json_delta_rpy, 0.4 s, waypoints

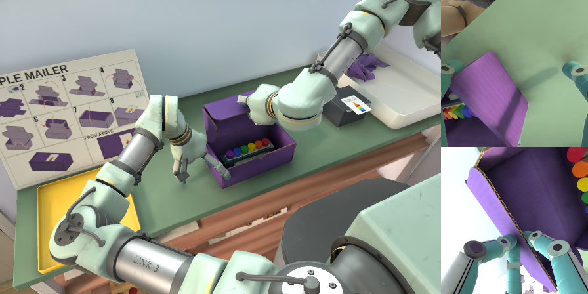R 533 16 199, 82 -5 -57, -25 86 -43, 2, tips 0 -5 146, 11 9 149, -6 2 145. L 503 160 50, 0 -37 -93, -1 93 -37, 133, tips 0 74 147, 66 -37 146, -64 -37 147. Base. Camera 22 337 665, 62 -29 -73, -42 -91 0

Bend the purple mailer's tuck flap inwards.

{"right": {"position": {"x": -47.2, "y": -0.5, "z": 3.5}, "rotation": {"roll": 5.2, "pitch": 9.6, "yaw": 6.5}, "grip": 0.08, "thumb": {"thumb_x": 0.0, "thumb_y": 16.6, "thumb_z": -9.7}, "index": {"index_x": -24.1, "index_y": -17.3, "index_z": -18.4}, "middle": {"middle_x": 20.5, "middle_y": -10.4, "middle_z": -14.9}}, "left": {"position": {"x": 0.3, "y": -0.2, "z": 0.3}, "rotation": {"roll": -0.2, "pitch": 0.0, "yaw": -0.2}, "grip": 0.82, "thumb": {"thumb_x": 0.0, "thumb_y": 0.2, "thumb_z": 0.4}, "index": {"index_x": -29.0, "index_y": 5.2, "index_z": 3.2}, "middle": {"middle_x": 27.6, "middle_y": 1.8, "middle_z": 2.3}}, "base": {"forward": 0.0, "left": -0.1, "turn_left": 0.0}}
